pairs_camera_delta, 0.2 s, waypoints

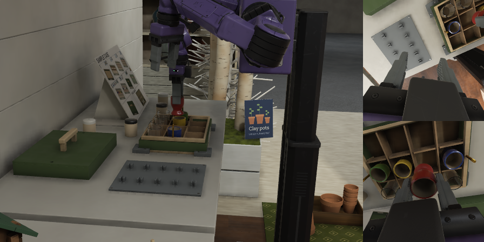R -13 -77 1640, -1 96 29, -13 29 -95, 46. L -53 -165 1389, -12 92 38, 69 -20 70, 57. Base. Camera 533, 2 -96 -28

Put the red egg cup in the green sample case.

R: position x=-2 y=+38 z=+2 rotation rx=-0.4 ry=-0.6 rz=+0.2 grip=-6 | L: position x=+4 y=+7 z=-66 rotation rx=-4.4 ry=-4.4 rz=-6.5 | base forward=+0 left=+0 turn_left=+0.0
